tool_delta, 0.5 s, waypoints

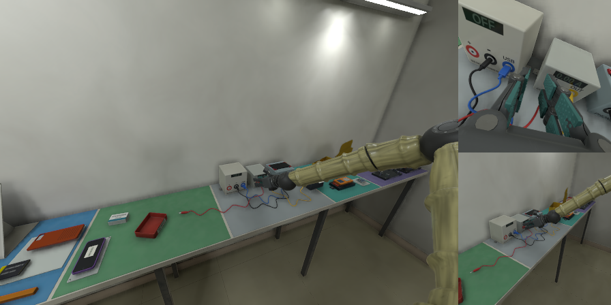R 181 538 786, -41 51 75, 87 -2 49, 27. Camera 638, 0 40 92, 100 0 0

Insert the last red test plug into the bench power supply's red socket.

R515350514554487462504
